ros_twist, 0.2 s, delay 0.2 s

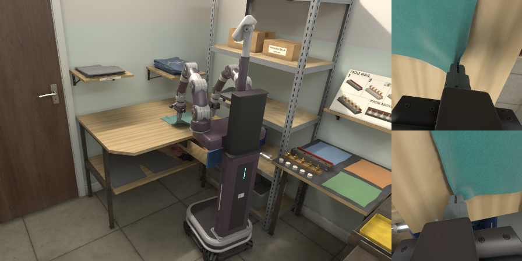R 520 -201 846, 8 2 -100, 98 17 8, 2. L 464 140 880, 6 0 -100, -99 -9 -6, 3. Base. Camera -1320 1018 1744, 78 -45 -43, -47 -88 6

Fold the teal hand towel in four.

right_twist: {linear: {x: 0.000, y: 0.000, z: 0.000}, angular: {x: 0.00, y: 0.00, z: 0.00}}
right_gripper: {position: 0.001}
left_twist: {linear: {x: 0.000, y: 0.000, z: 0.000}, angular: {x: 0.00, y: 0.00, z: 0.00}}
left_gripper: {position: 0.001}
cmd_vel: {linear: {x: 0.000, y: 0.000}, angular: {z: 0.00}}
